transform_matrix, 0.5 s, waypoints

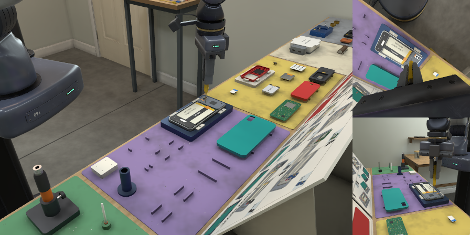R 511 234 100, 0 0 -100, -54 84 0, 11. Base. Camera 713 -456 449, -33 77 -55, 92 38 -1
matrix: -0.844 -0.537 -0.001 0.511 -0.537 0.844 -0.002 0.234 0.002 -0.001 -1.000 0.100; gripper: 0.011
base: 0.000 0.000 0.000

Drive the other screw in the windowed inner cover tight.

matrix: -0.788 -0.615 -0.002 0.511 -0.615 0.788 -0.003 0.235 0.003 -0.001 -1.000 0.100; gripper: 0.000
